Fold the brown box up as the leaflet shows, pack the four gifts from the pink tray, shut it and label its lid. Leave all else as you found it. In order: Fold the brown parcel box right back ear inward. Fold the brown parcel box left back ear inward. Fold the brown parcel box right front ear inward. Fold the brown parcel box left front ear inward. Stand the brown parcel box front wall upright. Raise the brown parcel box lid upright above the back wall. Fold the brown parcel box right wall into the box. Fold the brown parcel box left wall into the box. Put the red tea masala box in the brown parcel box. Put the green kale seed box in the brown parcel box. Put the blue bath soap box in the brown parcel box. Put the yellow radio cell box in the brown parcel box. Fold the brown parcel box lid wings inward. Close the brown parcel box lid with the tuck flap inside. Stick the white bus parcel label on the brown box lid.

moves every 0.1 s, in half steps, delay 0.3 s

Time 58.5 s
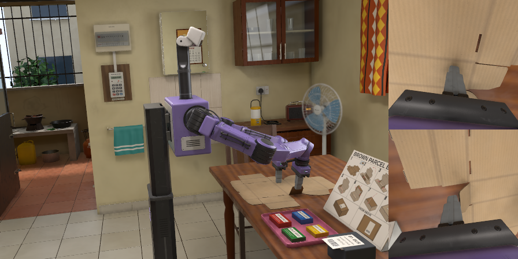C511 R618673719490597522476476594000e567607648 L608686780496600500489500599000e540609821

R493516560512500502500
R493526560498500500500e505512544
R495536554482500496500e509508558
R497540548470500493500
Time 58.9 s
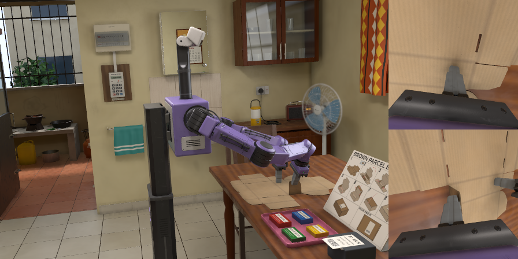C511 R617671729484590541478456587000e566610649 L608686780496600500489500599000e540609821

R497544540460500489500
R499546534454500489500
R498546524452500489500
R502542516454500489500
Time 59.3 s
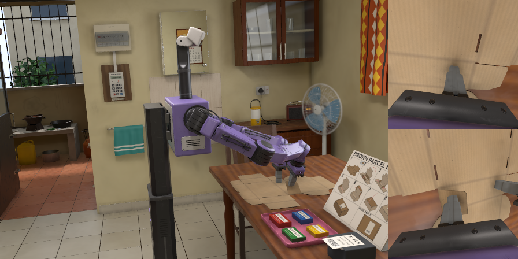C511 R615676738486593534477463590000e567611658 L608686780496600500489500599000e540609821

R502530508468500491500
R504512504482500494500e497500536 L500516502
R502476510e502494508 L500496506
R502438516e510480496 L498474516
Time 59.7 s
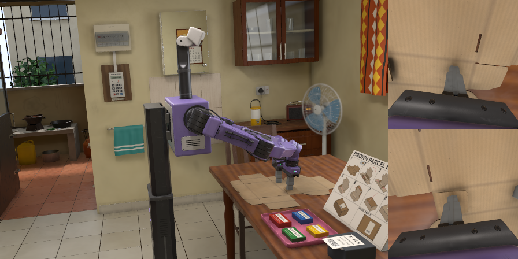C511 R614684743493600504475495597000e570608674 L608686780496600500489500599000e540609820

R500406522e520464492 L493464548502500502500
R496402518e518462492 L483462580
R494446504e508480494 L476472604504500502500e463486567
R500504488e500504492 L478476612504500502500e461484563
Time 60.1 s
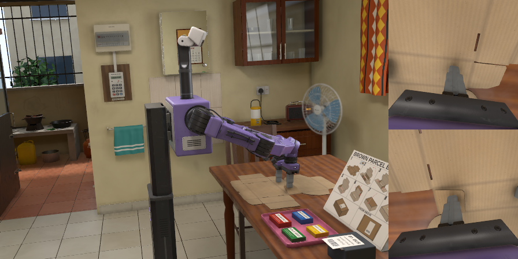C511 R615678744495600499476500597000e570607678 L608684782495600500489500599000e540608822

R504560480e490524498 L482480612506500502500e463484559
R506584480e486532506 L484486608506500502500e463484553
R502580488e484530514 L484506596e467496541
R500564494e488524516 L485528578
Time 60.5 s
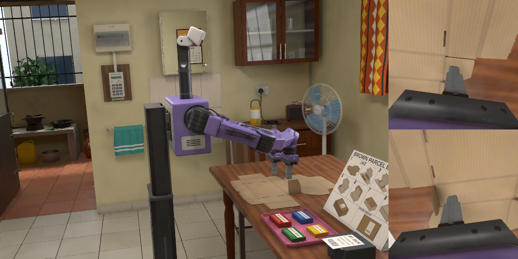C511 R614670745495600499476500597000e572603676 L604678799495600502489498599000e535605832

R498548500e490518516 L489544548502500500500
R500540500e492514516 L496542522
R500526500500500500500e494510512 L500538504
L500530500
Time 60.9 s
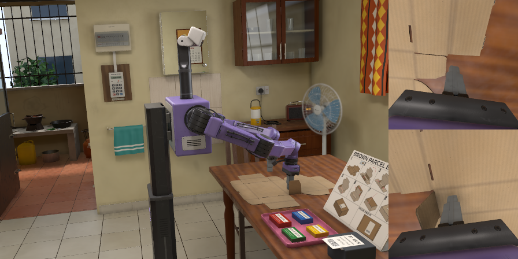C511 R615683743495600499476500597000e570608677 L602680815494600504489496599000e528604840

L502522500
hold
L504506498
hold
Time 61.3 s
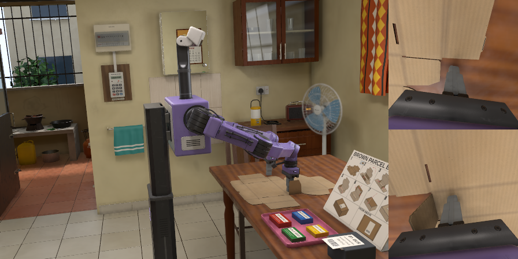C511 R615686743496600499475500597000e569609679 L601686817495600505489495599000e528606839

hold
R500520498 L508506478
L509504460
L511504456
L509502470
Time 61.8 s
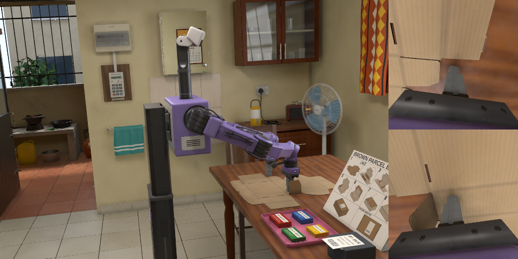C511 R615686743496600499475500597000e569609679 L601686817495600505489495599000e528607839

L506494486
L506484490
L506470488490500500500
L508462484482500498500
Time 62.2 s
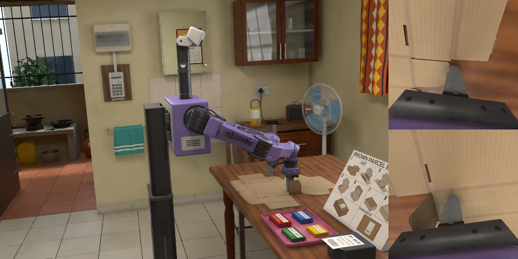C511 R615686743496600499475500597000e569609679 L602686812495600506489494599000e530607837

L508456476470500499500e482494520
L509452470462502497500e480498520
L511454460456502497500
L513460450454502495500
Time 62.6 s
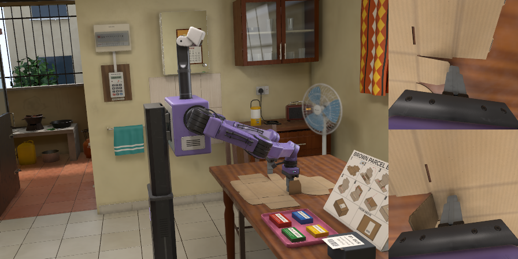C511 R615686743496600499475500597000e569609679 L602681811495600500488499599000e529605838

L515470442452500495500
L515480440454500495500
L517490440462500497500e498520490
L515504440474500498500e504522482
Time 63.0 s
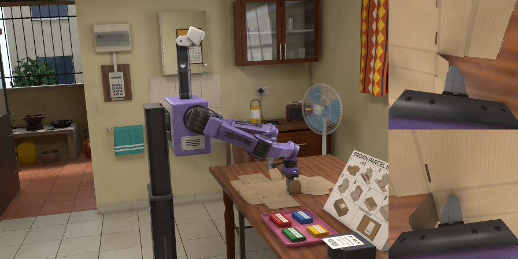C511 R615686743496600499475500597000e569609679 L603673805497597476489524597000e526604842

L515516440490500498500e514520476
L515528444504500500500e520514472
L513536448518500502500e529508465
L513540454530500505500e539502457
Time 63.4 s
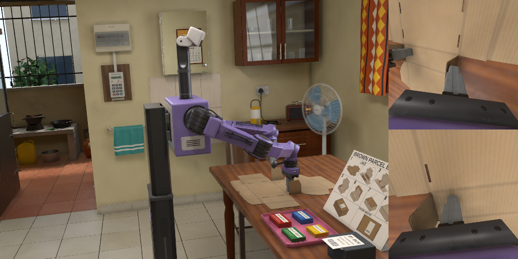C511 R615686743496600499475500597000e569609679 L605671794500590456490544589000e526607840

L511544462542500505500e545498451
L509546468548500505500e547496443
L508546478548500505500e547496439
L506542486544500505500e541498439
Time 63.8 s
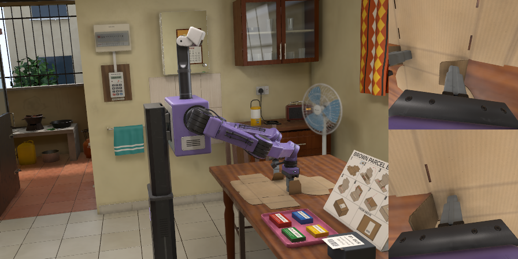C511 R615686743496600499475500597000e569609679 L607677785498594466490534594000e530609835

L506532494532500503500
R500518498 L506514498520500502500
R500500498 L504486500
R494478494 L504456500
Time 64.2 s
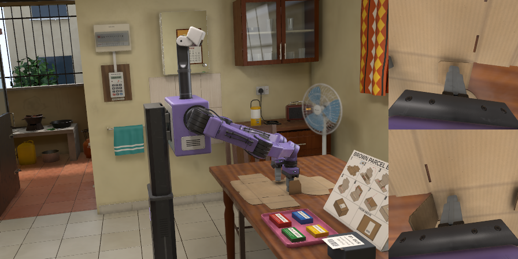C511 R615686743496600499475500597000e569609679 L607684781495600494489506599000e538608825

R464460481498500502500e509492442 L504418500e502468526
R425444463e508492406 L494394498e501460532
R395450442496500500500e500494384 L466400493e491464542
R391460424496500500500e494490380 L436422487e479470552
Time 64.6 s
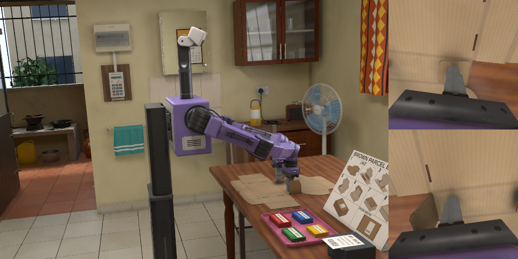C511 R614684743495600499476500597000e569608678 L608680781495600500489500599000e540607823

R398478410e484490382 L408462484e465484557
R406490402496500502500e474488382 L394492482e459496555
R410498394496500502500e466488387 L384518480e455508549
R412498392494500502500e458486391 L382528478e455512541
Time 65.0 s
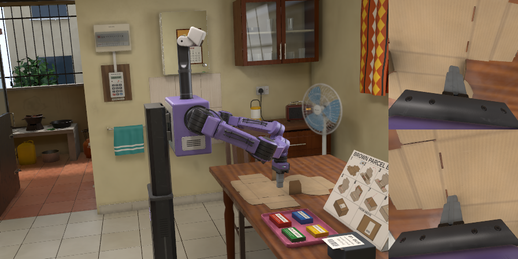C511 R598676733496600497476502597000e570607660 L602664780496600500489500599000e539600830

R414500389e450484395 L382534478e457516535
R414504393496500500500e444482401 L386534478e459516531
R424524403496500500500e443488415 L386538480e460518527
R437546421e447498435 L390542480e462520521
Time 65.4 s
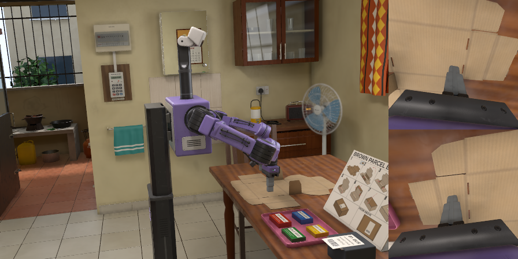C511 R583675715496600496475503597000e564605640 L582666776496600500489500599000e531600839

R461554451 L404556484e466526513
R482548476 L426570485e472534502
R496538494 L458568493e480532496
R500530500 L480558496e488526492
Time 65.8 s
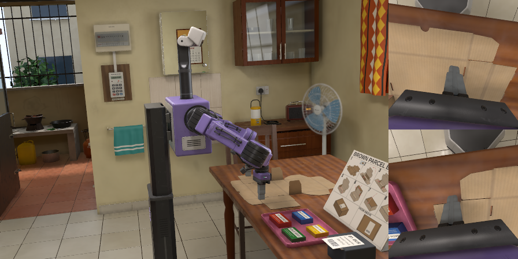C511 R570680699497600494475505597000e555603624 L563673773496600500489500599000e524603844

R500520500 L496544500e494520492
L500538500
L500526500
hold
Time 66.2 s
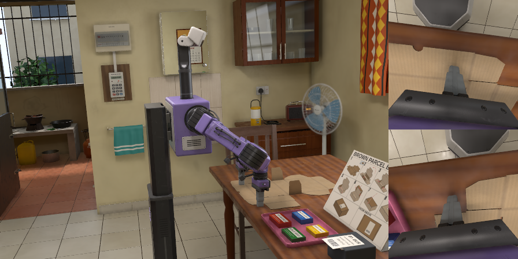C511 R569686697496600493475505597000e552605623 L555684771495600499489500599000e520608844

hold
hold
R494506522
R491504540
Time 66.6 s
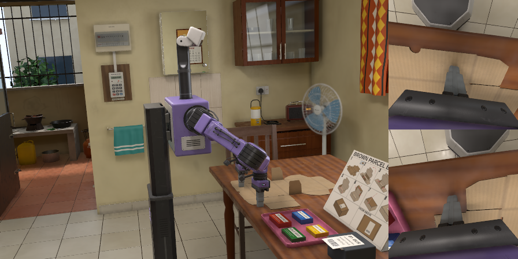C511 R569686697497600494475505597000e552605623 L555686771496600499489500599000e520610843

R491504546
R497502534
R502494518
R502484514504500502500
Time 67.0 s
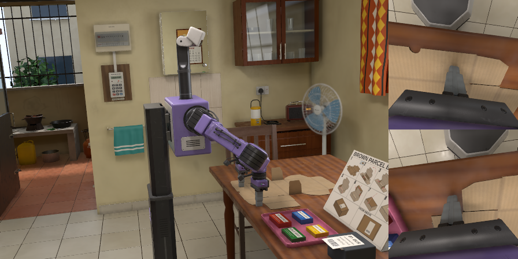C511 R568686700497600493476506597000e553606625 L555686771496600500489499599000e520610843

R502470514510498504500
R500458518520498506500
R498452526530498507500e477482464
R497450534536500509500e471484460
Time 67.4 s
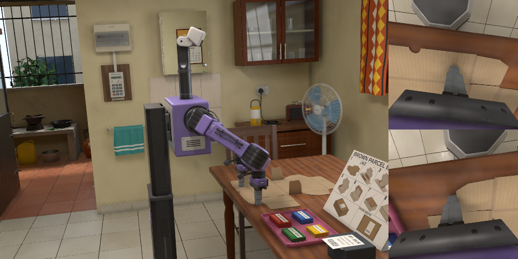C511 R567685702496600493476506597000e555607628 L555686771496600500489499599000e520610844

R495452544542500511500
R493458552546500511500
R491468560548500511500
R493478564546500511500
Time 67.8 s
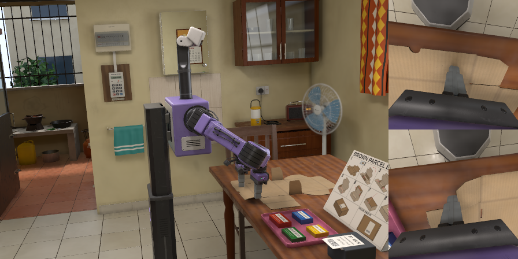C511 R567677705492599508476490597000e553603622 L555686771496600500489499599000e520610843

R493488562536500509500
R493502562526500508500e502524516
R493514560510500504500e515534532
R493526558498500500500
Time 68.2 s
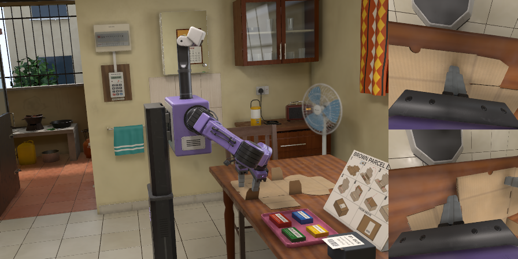C511 R565671715486593535477463590000e549602618 L555686771496600500489500599000e520610843

R493534552482500496500
R493538546470500493500
R497542540460500489500
R499544534454500487500e552524605
